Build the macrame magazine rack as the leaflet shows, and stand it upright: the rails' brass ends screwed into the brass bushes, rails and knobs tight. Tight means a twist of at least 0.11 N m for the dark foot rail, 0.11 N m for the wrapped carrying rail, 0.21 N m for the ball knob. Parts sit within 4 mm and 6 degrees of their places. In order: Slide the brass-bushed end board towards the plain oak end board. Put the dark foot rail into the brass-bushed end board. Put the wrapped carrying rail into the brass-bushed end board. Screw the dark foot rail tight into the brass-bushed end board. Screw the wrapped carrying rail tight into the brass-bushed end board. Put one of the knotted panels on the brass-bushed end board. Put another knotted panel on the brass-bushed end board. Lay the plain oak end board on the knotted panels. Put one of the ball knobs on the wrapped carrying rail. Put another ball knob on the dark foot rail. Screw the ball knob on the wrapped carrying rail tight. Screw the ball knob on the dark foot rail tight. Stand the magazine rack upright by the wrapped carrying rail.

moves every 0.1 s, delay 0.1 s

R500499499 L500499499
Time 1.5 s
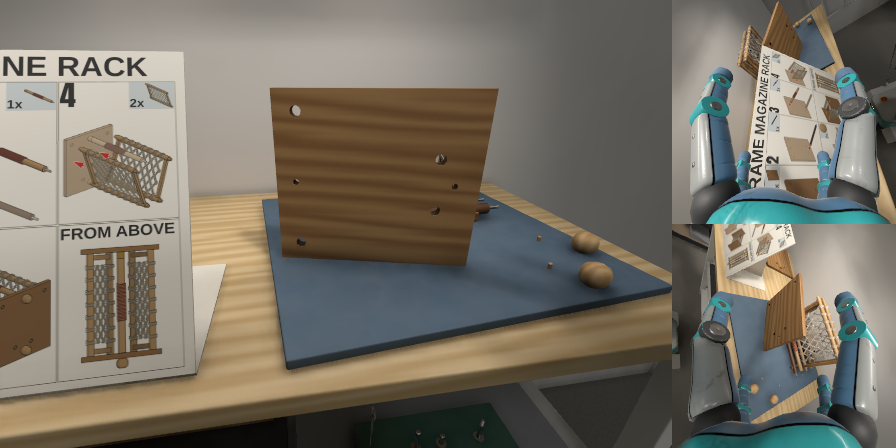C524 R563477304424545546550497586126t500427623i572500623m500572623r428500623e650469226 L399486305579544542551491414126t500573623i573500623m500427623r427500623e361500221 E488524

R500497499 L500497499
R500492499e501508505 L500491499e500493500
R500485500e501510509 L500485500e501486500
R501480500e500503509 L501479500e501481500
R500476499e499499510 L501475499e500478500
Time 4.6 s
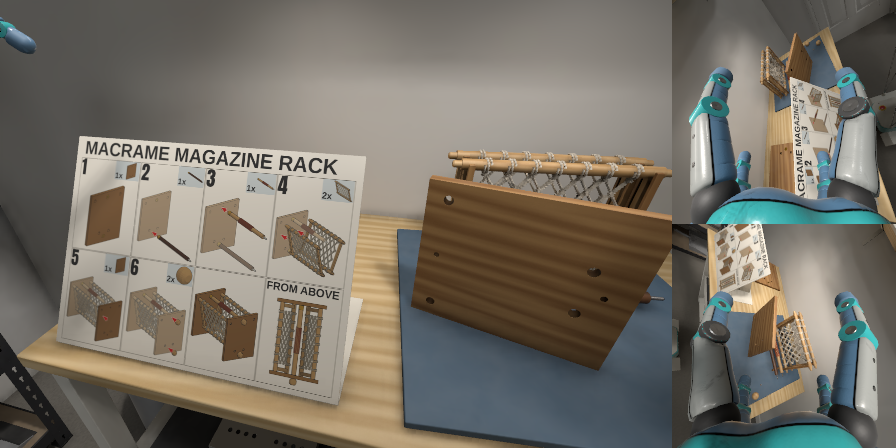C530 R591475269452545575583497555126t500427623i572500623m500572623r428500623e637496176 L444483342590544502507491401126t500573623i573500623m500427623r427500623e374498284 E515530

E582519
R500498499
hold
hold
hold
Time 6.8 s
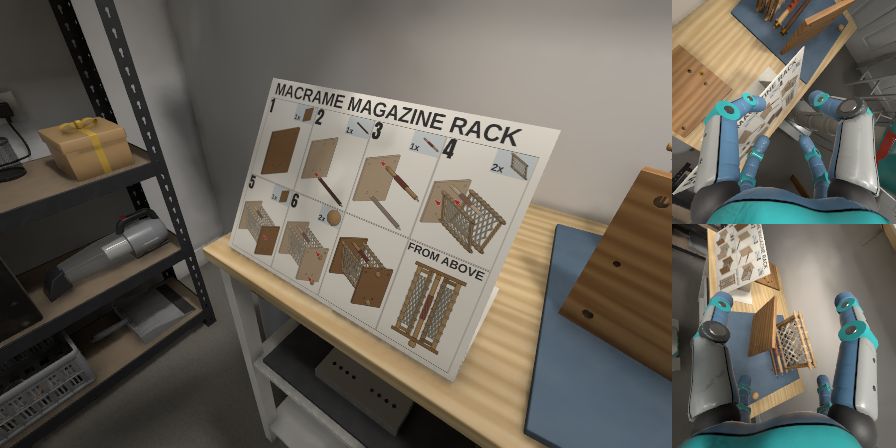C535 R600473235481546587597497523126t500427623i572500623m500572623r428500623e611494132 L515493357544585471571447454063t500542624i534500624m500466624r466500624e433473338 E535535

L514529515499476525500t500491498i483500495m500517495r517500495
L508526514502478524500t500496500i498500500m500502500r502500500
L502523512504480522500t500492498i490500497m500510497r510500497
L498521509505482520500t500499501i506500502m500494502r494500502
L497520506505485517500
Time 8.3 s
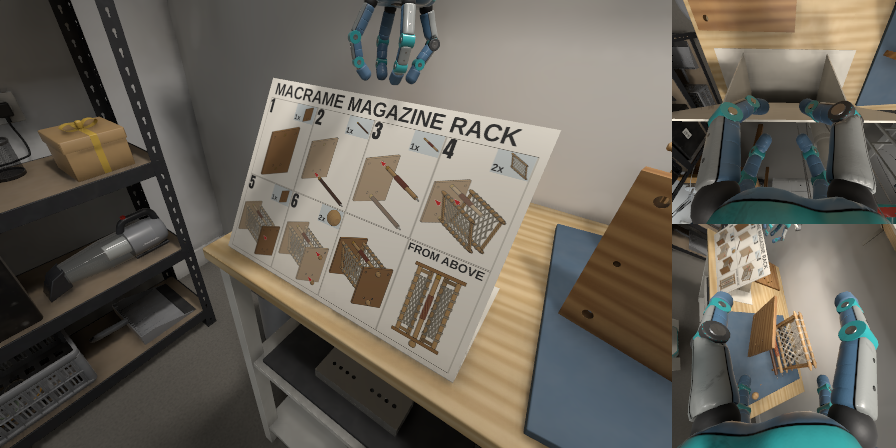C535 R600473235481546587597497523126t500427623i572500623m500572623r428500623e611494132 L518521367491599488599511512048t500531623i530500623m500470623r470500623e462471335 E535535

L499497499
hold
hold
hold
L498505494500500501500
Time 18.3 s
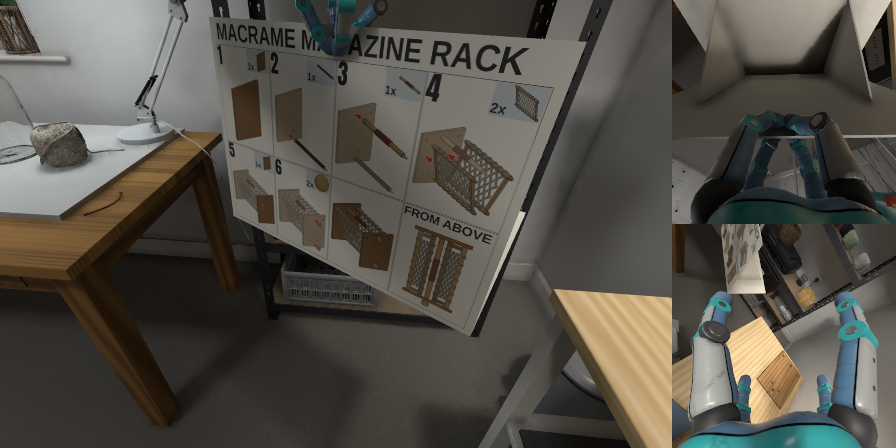C535 R600473236481546587597497523126t500427623i572500623m500572623r428500623e611494132 L501510344496600496599504512002t500508621i508500622m500493622r493500622e432467338 E535535

Li472495478r527495478
R499498499 L499498500i472495478r526495479
Li472495478r527495478
Li472495478r527495478
Li472495478r526495478
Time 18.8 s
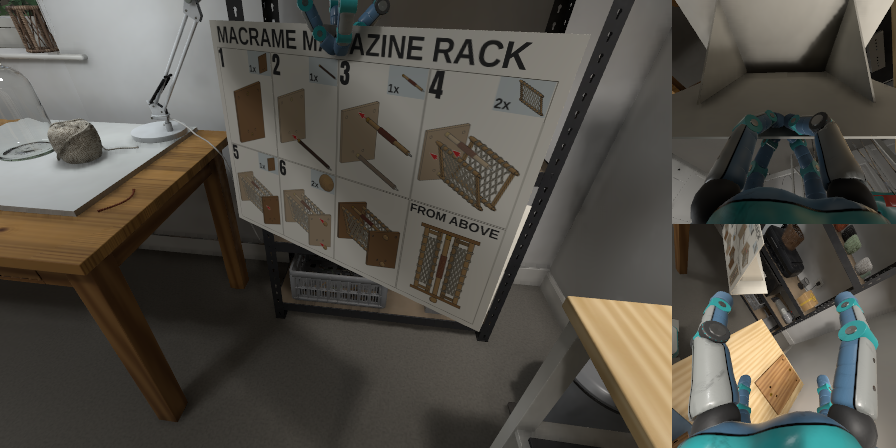C535 R600473236481546587597497523126t500427623i572500623m500572623r428500623e611494132 L502510344496600496599504512002t500508621i508500622m500493622r493500622e432467338 E535535

Li472495478r526495478
Li472494478r527495478
Li472494478r526494478
Li472494478r526494478
Li472494478r526494478
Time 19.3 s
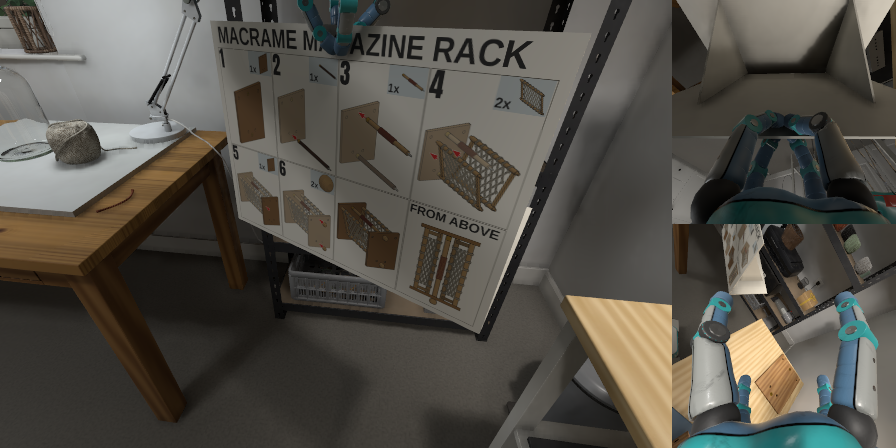C535 R600473236481545587597497523126t500427623i572500623m500572623r428500623e611494132 L502510344496600496599504512002t500508621i508500622m500493622r493500622e432467338 E535535

Lt500486490i472494478r526494478 B500500500 E499500
Li472494478r526494478 E488501
Li472494478r527494477 E464503
R499498501 L497498499i472494478r526494479 E433506
Lt500486491i472494478r526494479 E401509
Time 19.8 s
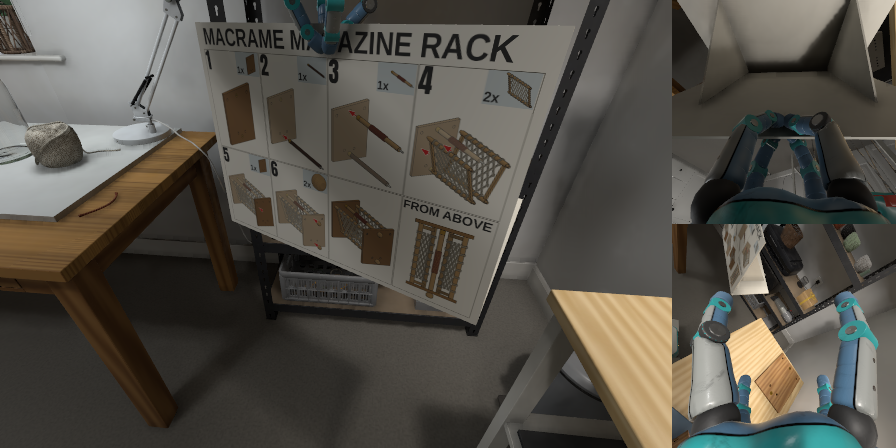C535 R599473241477546586596497528126t500427623i572500623m500572623r428500623e615494137 L496510344496600496598504517002t500508621i508500622m500493622r493500622e426467334 E532535

Li472494478r526494479 E375511
Li472494478r526494479 E355513
R501500500 L501498500i472494478r527494478 E345513
R500499498 L501497499i472494478r526494479 E345513
R501498496 Li472494478r526494479 E355512
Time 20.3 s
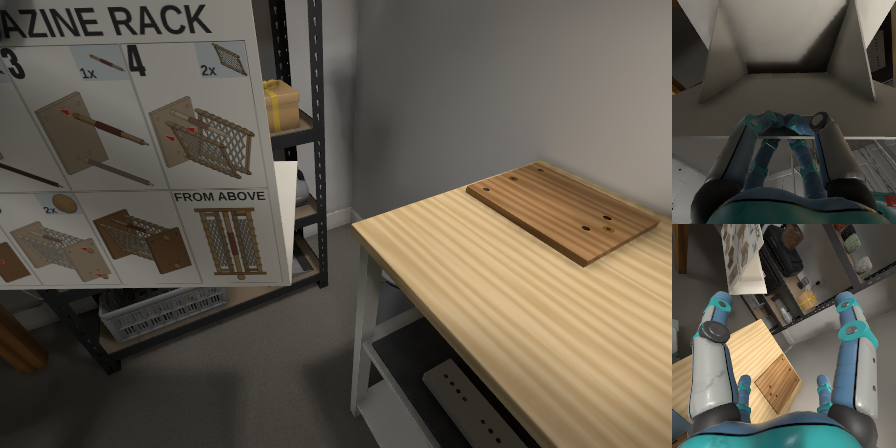C538 R570472300429546553559497581126t500427623i572500623m500572623r428500623e647492229 L425509317500600494567504574002t500508621i508500622m500493622r493500622e376466267 E494539

L502498500r526500478 E374511
Lr525500479 E400509
E434506
R501499499 Lr526500478
hold
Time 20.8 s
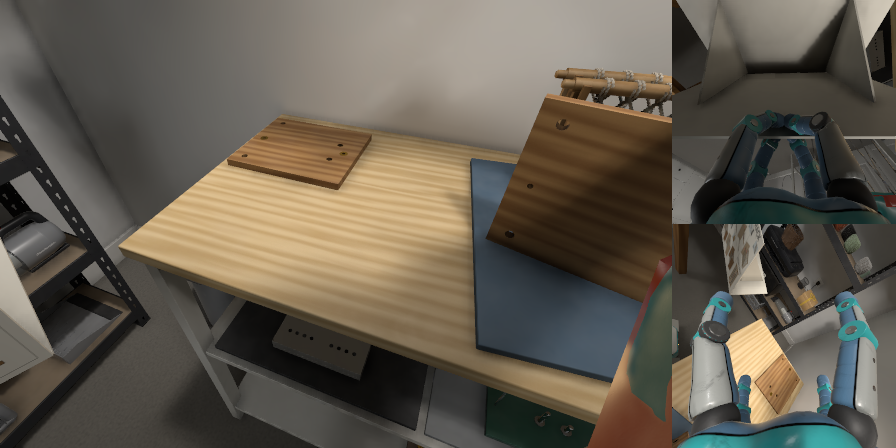C542 R512471328411546499498497600126t500427623i572500623m500572623r428500623e616491318 L386507254503600496508504600002t500508621i508500622m500493622r493500622e378465185 E457542

L501497499m500526477r525500479
hold
hold
hold
hold
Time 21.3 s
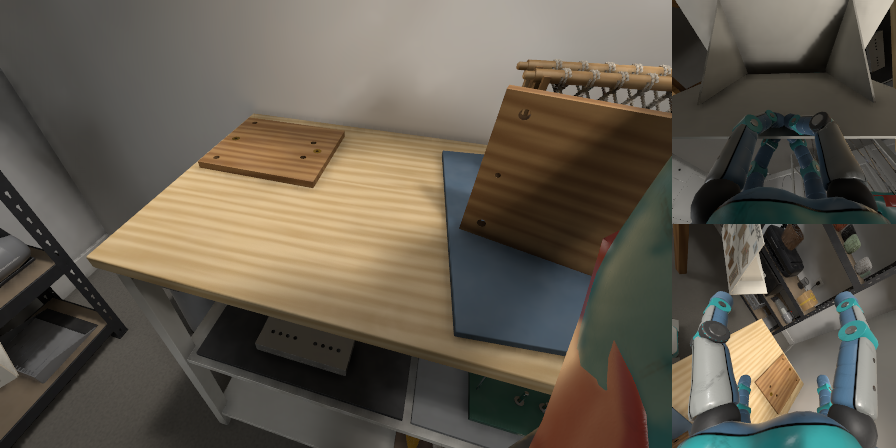C542 R507471329411546495493497600126t500427623i572500623m500572623r428500623e611491324 L385507249503600496503504600002t500508621i508500622m500493622r493500622e380464179 E454542

R493503507495501497500t500508500i492500500m500492500r508500500
R485509515491501494500t500512500i488500500m500488500r512500500
R479514522489502491500t500511500i489500500m500489500r511500500 Lm500527477
R477518525488503488500t500508499i490500499m500490499r510500499
R476523527489505485500t500506500i490500500m500490500r510500500e478467523 Li472493478r526493479
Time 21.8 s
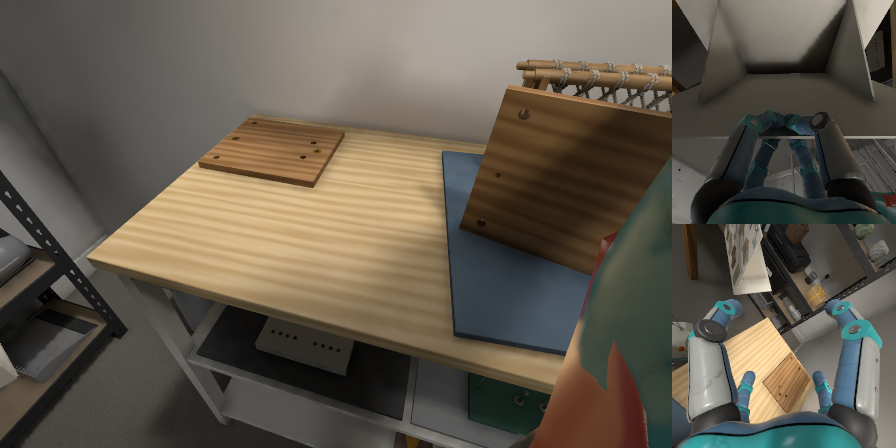C542 R502475334415552491494509599110t500438624i561500624m500561624r439500624e609484329 L385507249503600496503504600002t500508621i508500622m500493622r493500622e380464179 E454542

R476527529491506483500t500505500i489500500m500489500r511500500e466485526 Li472493478r526493479
R475533530494506481500t500506500i488500500m500488500r512500500e458498527 Lt500487492i472493478r526493479
R474538530497507479500t500507500i489500500m500489500r511500500e452502526 Li472493478r526493479
R476542529501507476500t500508500i495500500m500495500r505500500e449505523 Li472493478r526493479
R479544526505507475500t500508500i495500500m500495500r505500500 Li472493478r526493478
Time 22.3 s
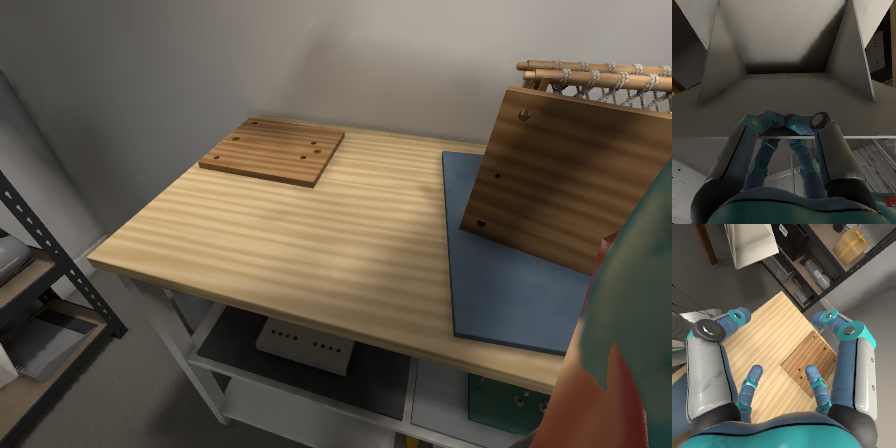C542 R488492350436576489511523597084t500448623i545500623m500545623r455500623e590476342 L385507249503600496503504600002t500509621i508500622m500493622r493500622e380464179 E454542

R482545523508506475500t500508500i496500500m500496500r504500500 Li472493478r526493479
R484545522510505475500t500499499i496500499m500496499r504500499 Li472493478r526493478
R486546522511505476500t500511498i479500495m500479495r521500495 Li472493478r527493478
R486548523511505478500t500502500i498500500m500498500r502500500 Li472492478r526493479
R488549524510504481500t500514498i486500497m500486497r514500497 Li472492478r526492479
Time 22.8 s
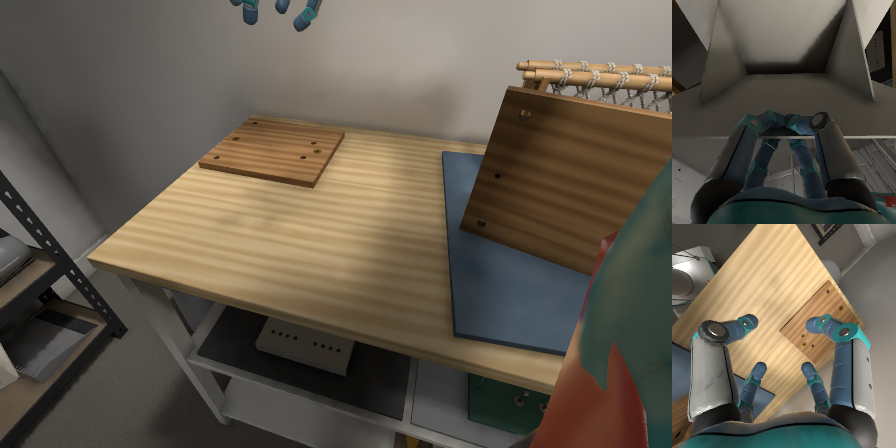C542 R479518365476597507527500596066t500457623i536500622m500536622r464500622e562480349 L385507249503600496503504600002t500509621i508500622m500493622r493500622e380464179 E454542

R490549526510503485500t500499501i509500502m500509502r491500502 Li472492478r526493478
R493549528509502491500 Li472492478r526492479
R495548529509500497500 Li472492478r526492479
R499548530508498504500 Li472492478r526492478
R502549530506497510500 Li472492478r526492478
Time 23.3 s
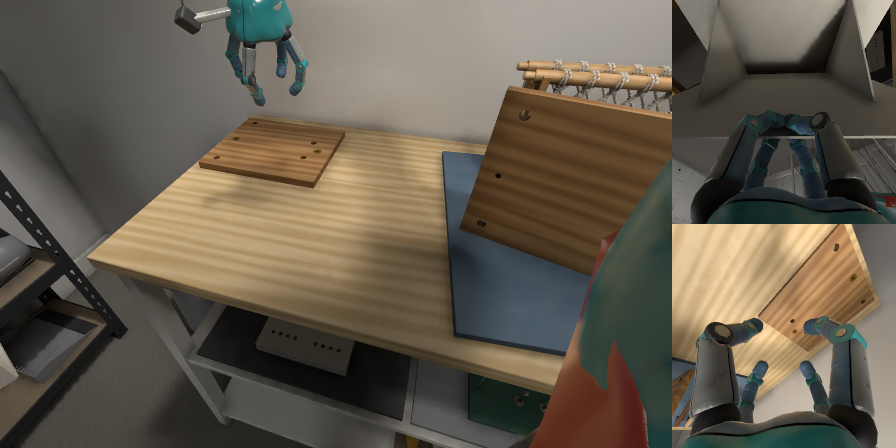C542 R474544381500597525530476592063t500461623i538500623m500538623r462500623e544488347 L385507249503600496503504600002t500509621i508500622m500493622r493500622e380464179 E454542

R502548527505497512500 Li472492478r526492479
R501546522504497510500 Li472492478r526492479
R500540516503497507500 Li472492478r526492479
R500535510501498505500 Li472492478r526492479
R500527506 Li472492478r526492478
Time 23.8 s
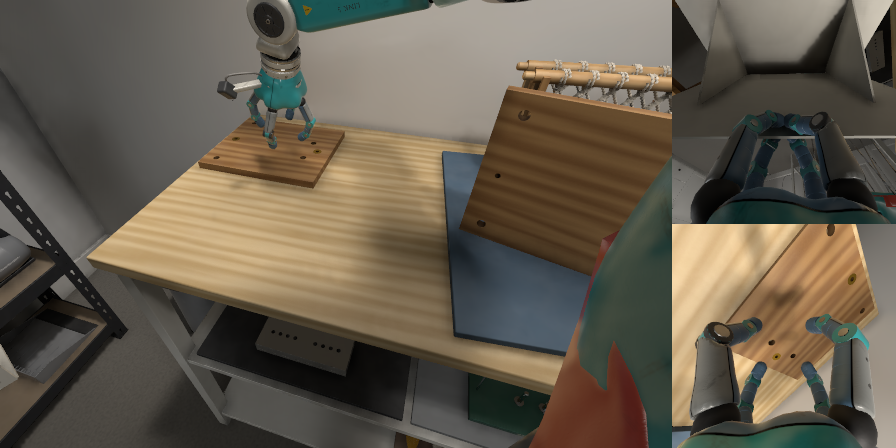C542 R473569395485593532529473592065t500461623i539500623m500539623r461500623e542499342 L385507249503600496503504600002t500509621i508500622m500493622r493500622e380464179 E454542

R500520503501500502500 Li472492478r526492478
R500511501 Li472492478r526492479
Li472492478r526492479
Li472492478r526492478
Li472492478r526492478
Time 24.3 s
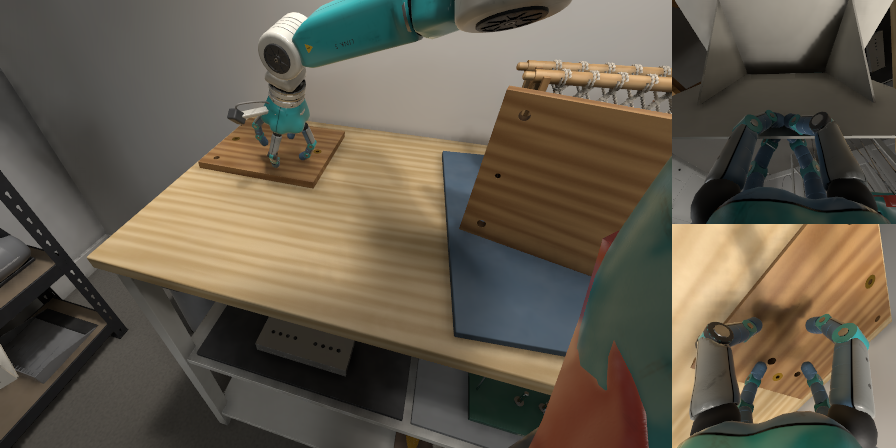C542 R473579397482593533529473592065t500461623i539500623m500539623r461500623e538504339 L385507249503600496503504600002t500509621i508500622m500493622r493500622e380464179 E454542

Li472492478r526492479
Li472492478r526492479
Li472492478r526492478
R501497499 Li472491478r526492478
Li472491478r526492478
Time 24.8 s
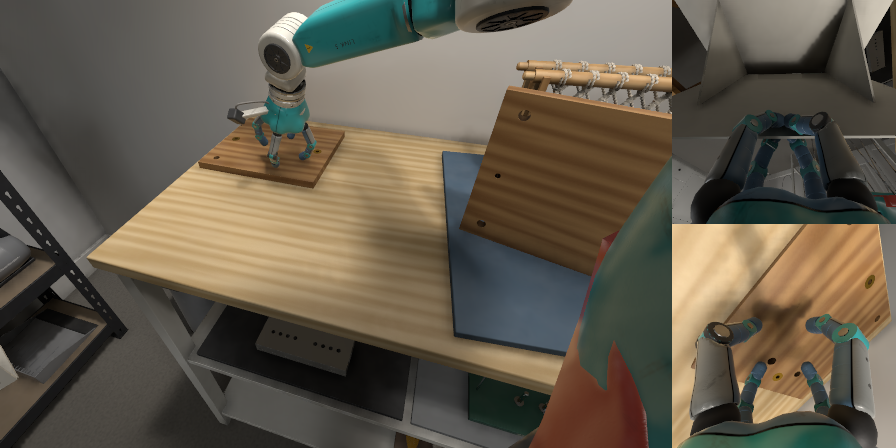C542 R473579397482593533529473592065t500461623i539500623m500539623r461500623e538504339 L385507249503600496503504600002t500509621i508500622m500493622r493500622e380464179 E454542

Li472491478r526491479
Li472491478r526491479
Li472491478r526492478
R500500499 Li472491478r526492478
R500504500 Li472491478r526492478
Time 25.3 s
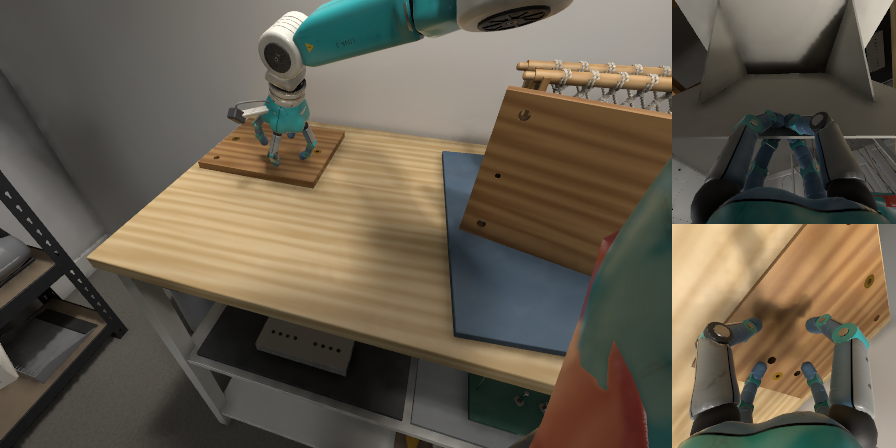C542 R473579397482593533529473592065t500461623i539500623m500539623r461500623e538504339 L385507249503600496503504600002t500509621i508500622m500493622r493500622e380464179 E454542

R500508501 Li472491478r526491479
R500509501 Li472491478r526491479
R501508500 Li472491478r526491479
R501508500500500500500 Li472491478r526492478
Li472491478r526491479
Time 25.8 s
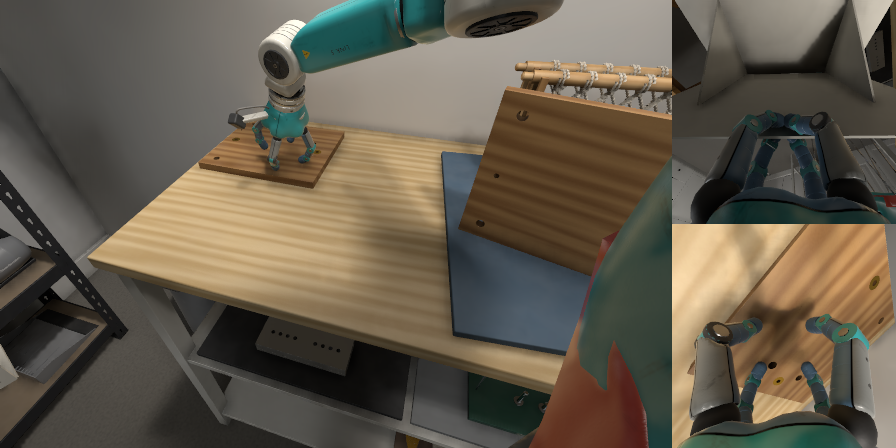C542 R472581398481593533529474592065t500461623i539500623m500539623r461500623e535505339 L385507249503600496503504600002t500509621i508500622m500493622r493500622e380465179 E454542

R501507501 Li472491478m499527477r526491479
R502507499t500499501r499500501 Li472491478r526492479
R504506494500500500500 Li472491478r526492479
R507506488r498500501 Li472491478r526491479
R510506482t500497501 Li472491478r526492479
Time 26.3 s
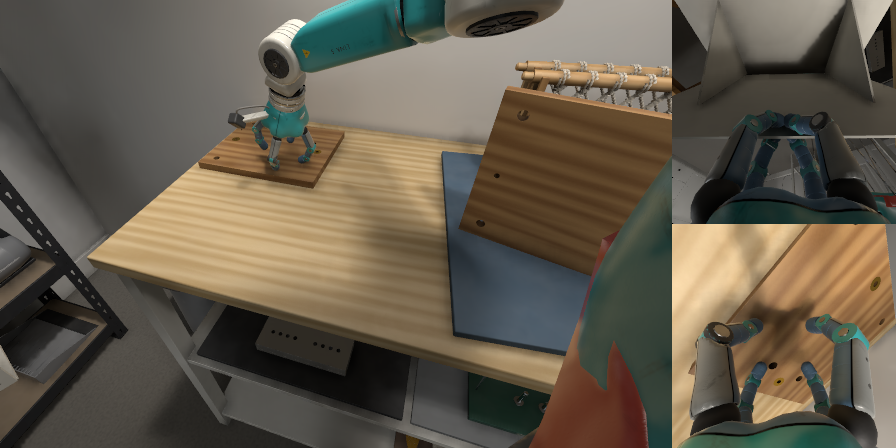C542 R472581397481593532529474592063t500463623i539500623m500539623r462500623e536505339 L385507249503600496503504600002t500509621i508500622m500493622r493500622e380465179 E454542

R512506477499500499500t500494501 Li472491478m499527477r526492478
R514506473498500498500t500493501r494500501 Li472491478r526492479
R516506470498500498500t500492501r493500501 Li472491478r526491479
R516505465498501499500t500498500r490500502 Li472491478m499527477r526491479
R518505463497501499500t500501500r488500502 Li472491478r526492479
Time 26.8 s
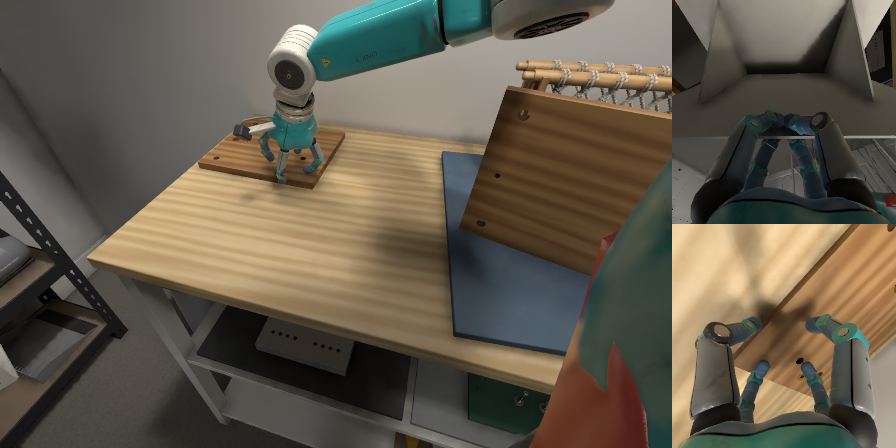C542 R477582386483594530528475593067t500459624i539500623m500539623r467500622e548505340 L385507249503600496503504600002t500509621i508500622m500493622r493500622e380464179 E454542

R519505462497500499500r486500503 Li472491478m499527477r526492478
R519504463497500499500r488500502 Li472491478r526491479
R516499465498500499500t500501500r500500499 Li472491478r526491479
R517500464498500499500r505500499 Li472491478r526492479
R517503464498500499500 Li472491478r526491479
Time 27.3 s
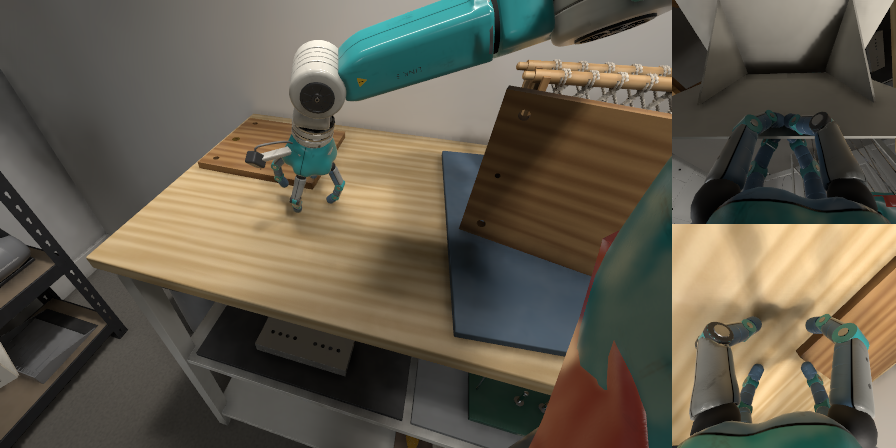C542 R486584366485595526528479594066t500460624i539500623m500539623r455500624e561506340 L385507249503600496503504600002t500509621i508500622m500493622r493500622e380464179 E454542

R517505464497500499500 Li472491478r526491479
R516505464497500499500 Li472491478r526492479
R516506464498500498500r501500500 Li472491478r526491479
R517506463498500498500t500499500 Li472491478r526491479
R518504465497500498500 Li472491478r526492479
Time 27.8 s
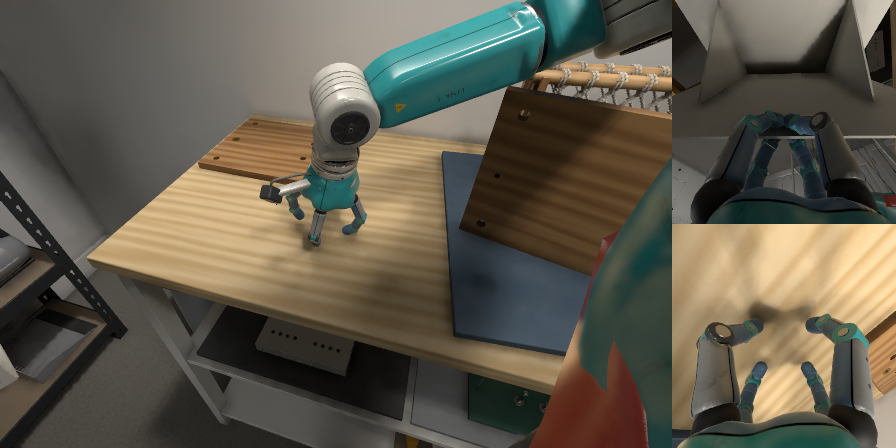C542 R495586347487597522528482594063t500463623i539500623m500539623r462500623e570508338 L385507249503600496503504600002t500509621i508500622m500493622r493500622e380464179 E454542

R517502468t500495501r496500501 Li472491478r526492479
R514501472499500499500t500494501r495500501 Li472491478r526491479
R512502476499500499500t500494501r495500501 Li472491478r526492479
R510502479498500499500t500495500r495500501 Li472491478r526492479
R508502483t500495500r495500501 Li472491478r526491479
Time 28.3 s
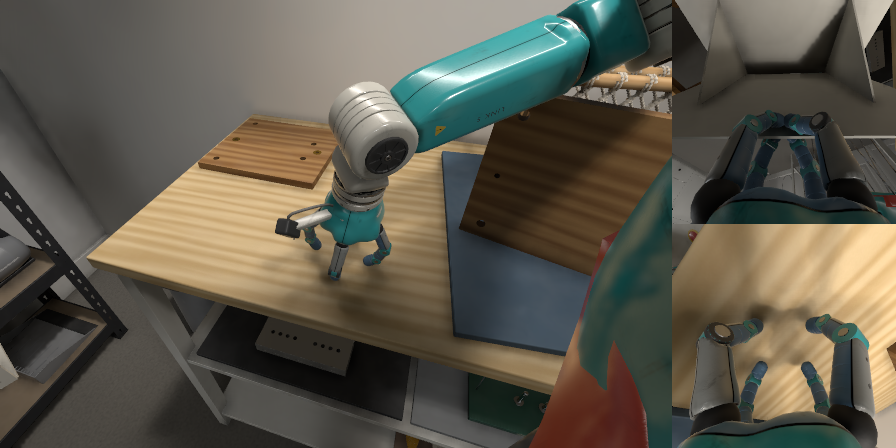C542 R502586332488597519528484595064t500462623i539500623m500539623r462500623e575510336 L385507249503600496503504600002t500509621i508500622m500493622r493500622e380464179 E454542

R506502488 Li472491478r526492479
Rr495500501 Li472491478m499527478r526492479
Rr494500501 Li472491478m499527478r526491479
Li472491478r526492479
Rt500499501 Li472491478r526492479
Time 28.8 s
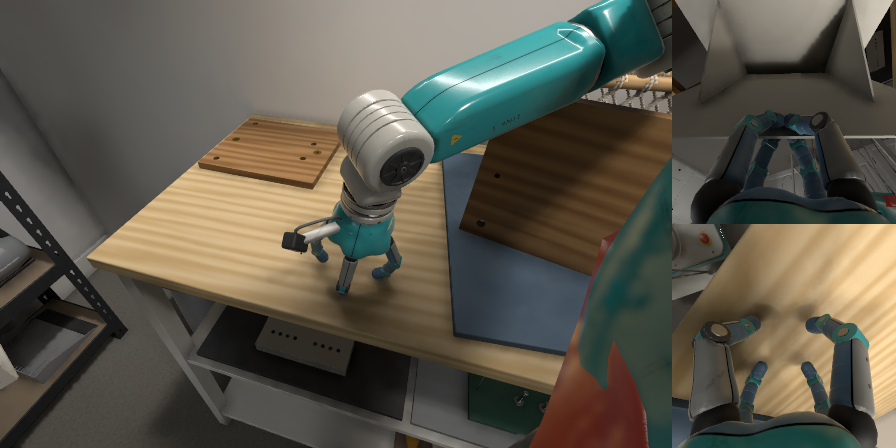C542 R504586327489598518528486595067t500459623i539500623m500539623r462500623e577511335 L385507249503600496503504600002t500509621i508500622m500493622r493500622e380464179 E454542

R501498501r493500501 Li472491478r526491479
R499490507 Li472491478r526491479
R494482517500499501500t500501500 Li472491478r526491479
R490479527500499502500t500502500r502500500 Li472491478r526491479
R486480537500498502500r504500500 Li472491478m499527477r526491479
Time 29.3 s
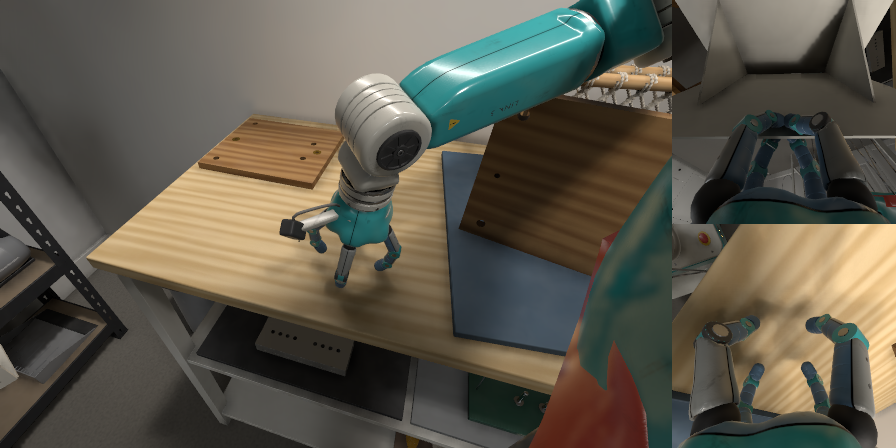C542 R503583330489598517527486595068t500458624i539500623m500539623r456500624e577508336 L385507249503600496503504600002t500509621i508500622m500493622r493500622e380464179 E454542

R483482545500498503500t500502500 Li472491478m499527478r526491479
R481484551500499504500r503500500 Li472491478m499527478r526492479
R480487553499500503500r502500499 Li472491478m499527477r526491479
R479491554499501502500 Li472491478m499527477r526491479
R478497554500504502500 Li472491478m499527478r526491479
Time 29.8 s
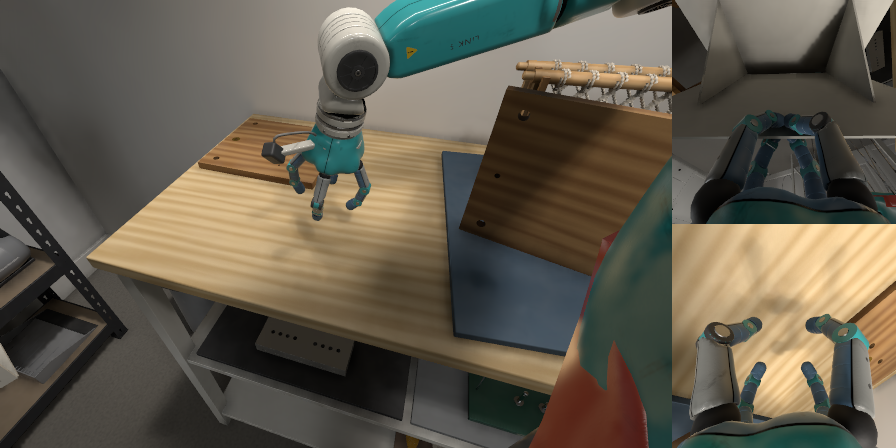C542 R494574355484597516526488596066t500460624i539500623m500539623r460500624e572500342 L385507249503600496503504600002t500509621i508500622m500493622r493500622e380464179 E454542

R478501554500505502500 Li472491478m499527477r526491479
R478502553501506502500 Li472491478m499527477r526491479
R478500552503505503500 Li472491478m499527478r526491479
R480494548506502504500 Li472491478m499527477r526491479
R483493542508500504500 Li473491478m499527477r526491479
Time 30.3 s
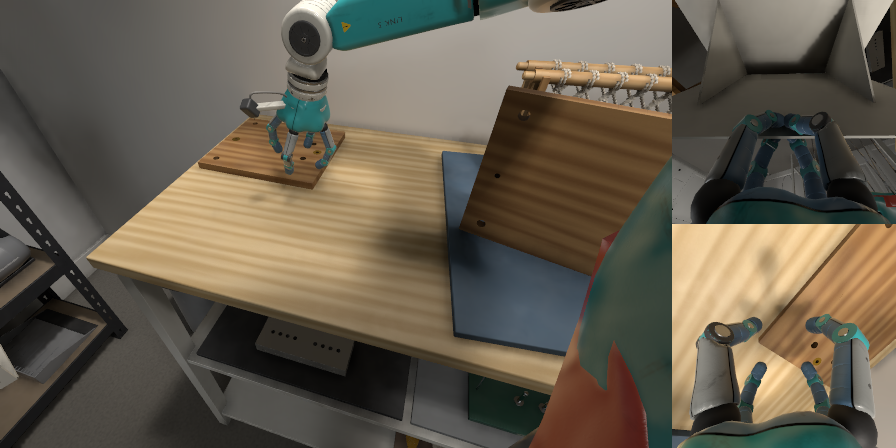C542 R481574384481596518534489593066t500460624i539500623m500539623r461500623e553500343 L385507249503600496503504600002t500509621i508500622m500493622r493500622e380464179 E454542

R486501534508499503500 Li473491478m499527477r526491479
R489511523507499502500 Li473491478m499527477r526492479
R494515512504499501500 Li473491478m499527477r526491479
R498514505 Li473491478m499527477r526491479
R500507502501500501500 Li473491478m499527477r526492479
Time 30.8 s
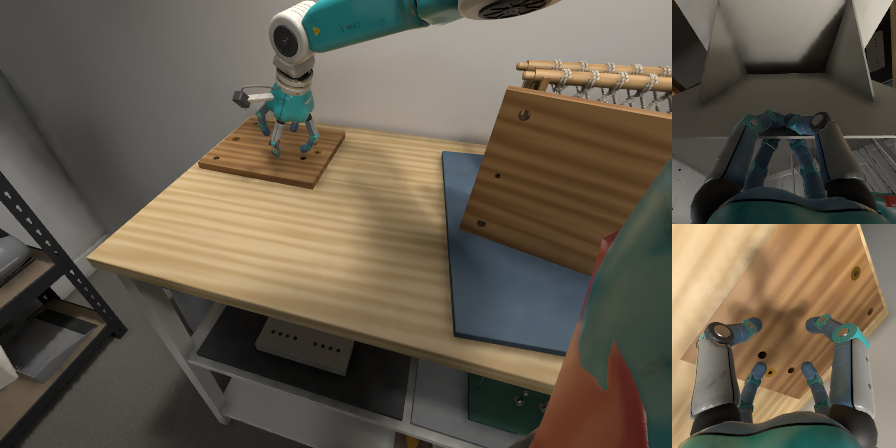C542 R473577400476593528533480592066t500460624i539500623m500539623r461500623e538502340 L385507249503600496503504600002t500509621i508500622m500493622r493500622e380464179 E454542

Li473491478m499527477r526491479
Lt500487491i473491478m499527477r526491479
R501498499 Li473491478m499527477r526491479
R501499499 Li473491478m499527477r526491479
R501501500 Li473491478m499527477r525491479
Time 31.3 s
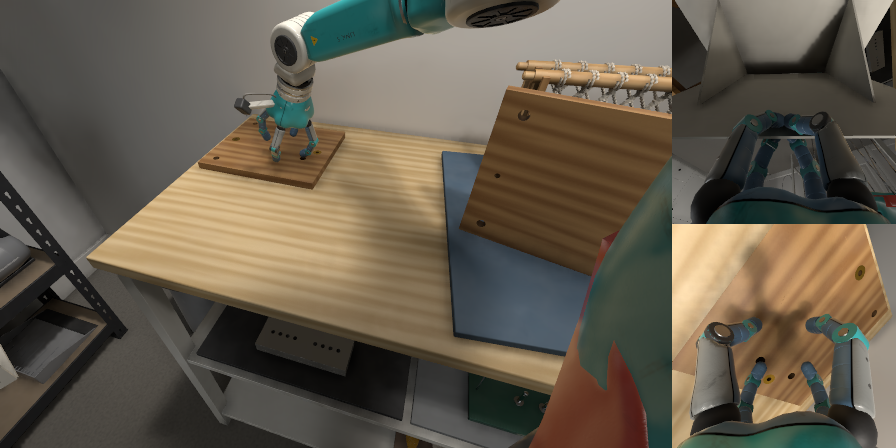C542 R473579401476592529534480592066t500460624i539500623m500539623r461500623e536503339 L385507249503600496503504600002t500509621i508500622m500493622r493500622e380464179 E454542

R501504500500500501500 Li473491478m499527477r525491479
R501507500 Li473491478m499527477r526491479
R501509500 Li473491478m499527477r525491479
R501509499 Li473491478m499527477r526491479
Rt500499500 Li473491478m499527477r526491479
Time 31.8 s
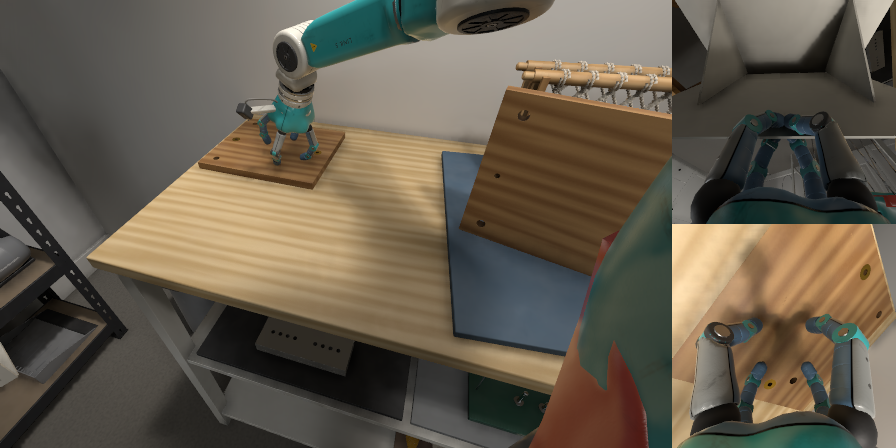C542 R473582402474592529534481592065t500461623i539500623m500539623r461500623e533504338 L385507249503600496503504600002t500508621i508500622m500493622r493500622e380465179 E454542

R502507500r498500501 Li473491479m499527478r525491480
R502506500t500497501 Li473491478m499527477r525491479
R502505500r497500501 Li473491478m499527478r526492479
Rt500497501 Li473491478m499527477r526491479
R502504500t500496501r496500501 Li473491478m499527477r525491479
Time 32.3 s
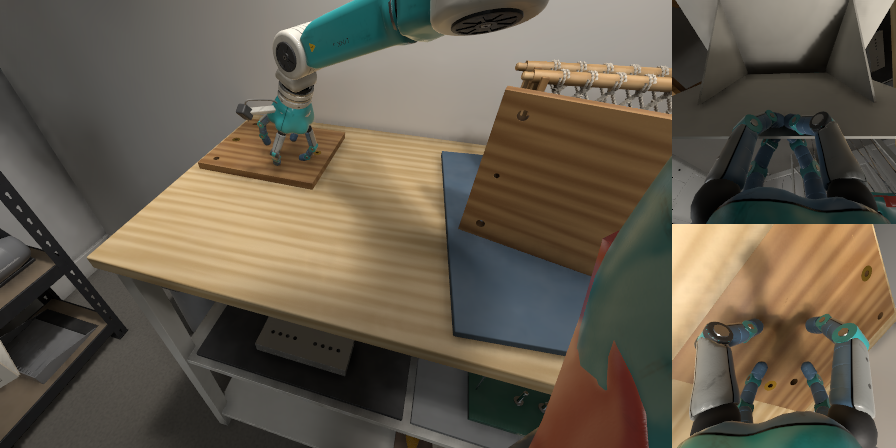C542 R473582402474592528534481592064t500462623i539500623m500539623r462500623e532504338 L385507249503600496503504600002t500509621i508500622m500493622r493500622e380465179 E454542

R503504499 Li473491478m499527477r526491479
R503505498 Li473491478m499527477r526491479
R504505496 Li473491478m499527477r525491480
R505505493t500495502r495500501 Li473491478m499527477r526491479
R506505491 Li473491478m499527477r526491479
